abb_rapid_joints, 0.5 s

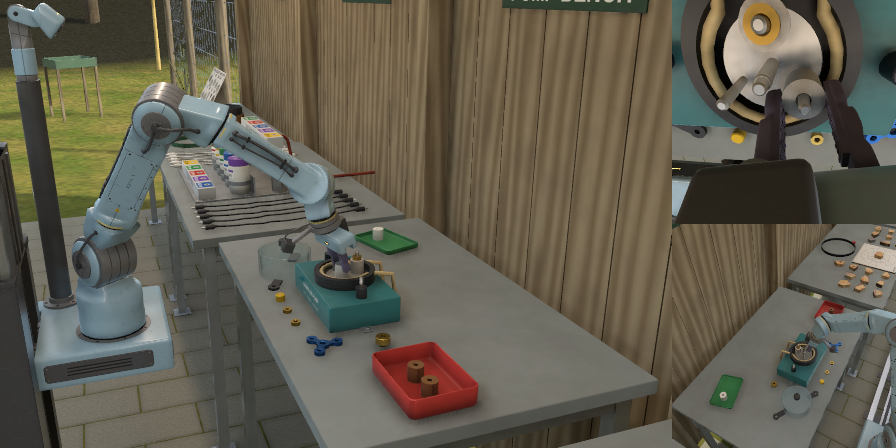R joints 56 29 39 103 -24 46 -41, 541 -216 108, 29 7 -95, 24 -97 0, 28. Torso joints 395. Base. Camera 103 -1548 671, 30 90 -32, 95 -32 -1
MoveAbsJ [56.4,29.0,38.8,103.3,-23.6,45.7,-41.0], vmax, fine, tool0;
g_MoveTo 28.2;
Set_torso [394.9];
Set_base [0.0,0.0,0.0];

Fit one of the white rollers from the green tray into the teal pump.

MoveAbsJ [56.4,29.7,38.7,103.7,-23.4,44.7,-40.8], vmax, fine, tool0;
g_MoveTo 38.3;
Set_base [0.0,-0.1,0.0];
